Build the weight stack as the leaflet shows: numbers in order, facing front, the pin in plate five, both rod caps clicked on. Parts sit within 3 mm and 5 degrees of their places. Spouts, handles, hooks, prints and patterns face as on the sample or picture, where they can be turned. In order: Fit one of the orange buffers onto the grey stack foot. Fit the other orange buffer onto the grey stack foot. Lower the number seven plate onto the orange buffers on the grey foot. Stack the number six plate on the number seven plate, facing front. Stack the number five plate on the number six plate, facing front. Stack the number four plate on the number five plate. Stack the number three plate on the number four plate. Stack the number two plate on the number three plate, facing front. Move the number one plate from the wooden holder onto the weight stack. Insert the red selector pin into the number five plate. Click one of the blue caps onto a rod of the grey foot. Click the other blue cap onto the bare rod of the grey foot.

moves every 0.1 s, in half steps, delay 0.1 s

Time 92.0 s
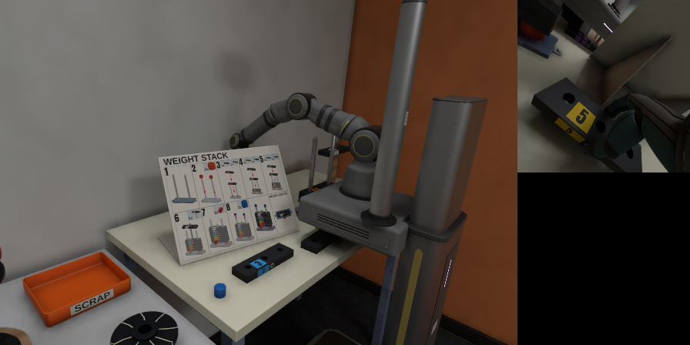C517 R492616552500600499520499402048t513509605i516568605m503571605e537528539

R528436515501520498500
R539416520501528498500
R550402526500536500500e550418490
R555392529500540500500e557416482
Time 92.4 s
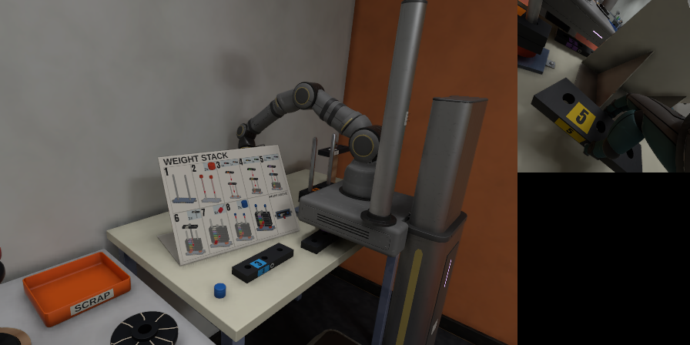C517 R497605554500600500507500400048t512509605i517568605m503571605e542519539

R559388531498544499500t502541487i501472493
R560386531499544497500
R562388532499544497500
R560390531501544498500
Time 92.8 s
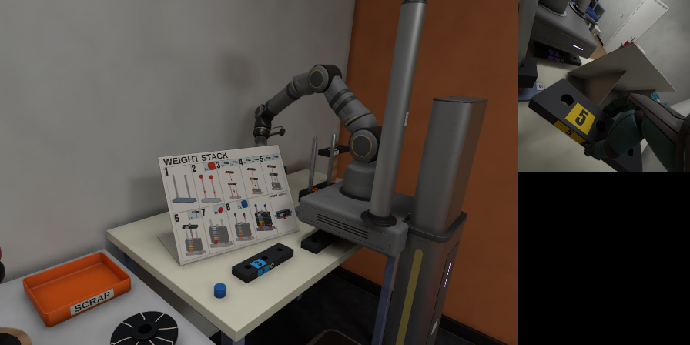C517 R507586560501600499479500402048t511509605i519568605m504571605e553505535

R560392531500544500500
R562396532500544500500
R565398532498544499500
R569402532499544497500t506541487
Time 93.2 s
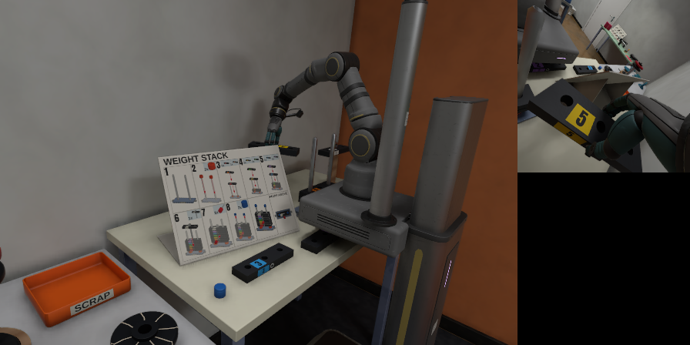C517 R518568566500600499453500412048t510509604i519568605m505572606e564495529

R572404531499544497500
R575408530501544498500
R579412530500544500500
R585418528498544499500
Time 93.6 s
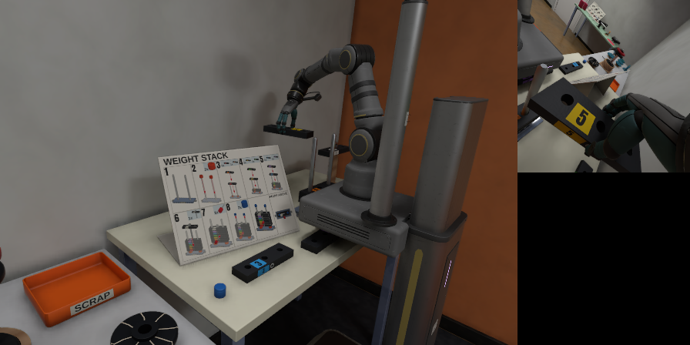C517 R531552571501600499430500428048t511509605i519568605m505572606e573489523

R591424529498544499500
R593434528499544497500t506541487
R594444527501544498500
R589458524498544499500
